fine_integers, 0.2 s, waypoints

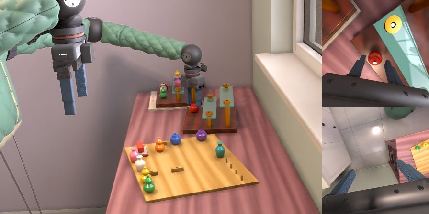R 524 -525 1180, 0 0 -100, 0 100 0, 110. L 774 499 826, 0 0 -100, 63 -77 0, 50. Base. Camera 755 -1461 1463, -6 95 -31, 100 4 -7
52404,-52454,117991,6,-31390,-9,11000,77351,49897,82634,29593,10541,-18,5040,0,0,0

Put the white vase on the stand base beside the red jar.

52323,-52555,117981,6,-31403,-9,11000,76532,47874,85682,29601,10483,-19,5041,-1,0,-4
